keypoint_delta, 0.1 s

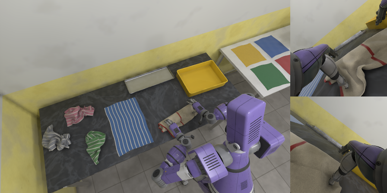R 400 1258 595, -25 87 43, -44 -50 75, 96, tips 15 -10 124, 21 102 126, 4 104 125, -13 105 122. L 213 1259 422, -25 87 43, 44 50 -75, 96, tips 16 11 123, 21 -102 126, 4 -104 126, -12 -104 122. Base. Camera 1308, 0 87 49, 100 0 0

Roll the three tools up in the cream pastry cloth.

R500504500t500499500i500501500m500500500r500500500 L500506500t500501500i500498500m500500500r500500500 B500500500
